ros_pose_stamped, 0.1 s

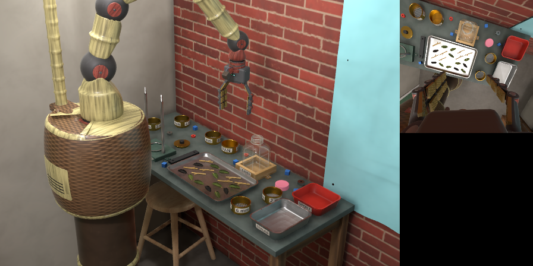R 508 -239 1135, -1 -1 -100, 25 -97 0, 104. Base. Camera -989 -1632 2046, 61 65 -45, 73 -68 0
pose: {position: {x: 0.5078, y: -0.2387, z: 1.1351}, orientation: {x: 0.992, y: 0.126, z: -0.006, w: 0.002}}
gripper: {position: 0.1041}
base: {forward: 0.0000, left: 0.0000, turn_left: 0.000}

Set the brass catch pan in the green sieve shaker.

pose: {position: {x: 0.5547, y: -0.1877, z: 1.1154}, orientation: {x: 0.983, y: 0.186, z: 0.003, w: 0.000}}
gripper: {position: 0.1019}
base: {forward: -0.0001, left: 0.0002, turn_left: 0.000}
